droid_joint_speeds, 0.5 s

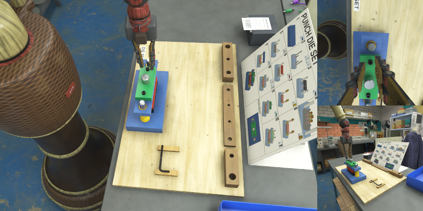R joints -17 7 43 105 0 24 92, 454 132 1048, 1 0 -100, 96 27 1, 22. Torso joints 421. Base. Camera 713 -472 1774, -19 51 -84, 96 28 -5

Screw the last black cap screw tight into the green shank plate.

[0.15, -0.42, -0.12, 0.31, 0.03, 0.23, -0.18, 0.53, 0.000, 0.000, 0.000, 0.000]
